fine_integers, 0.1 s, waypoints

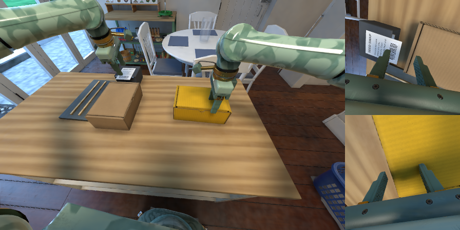R 555 -82 98, 0 0 -100, 100 9 0, 63. L 649 333 155, 30 2 -95, -95 -12 -30, 47. Base. Camera 208 14 421, 62 12 -77, 19 -98 0
55534,-8193,9793,21230,23122,-61,6345,64901,33283,15539,-21803,19289,-3199,4750,0,0,0

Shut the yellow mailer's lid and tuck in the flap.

55540,-8179,9036,21344,23223,-371,6769,67722,36786,11912,-21677,19270,-3068,4750,-28,7,2
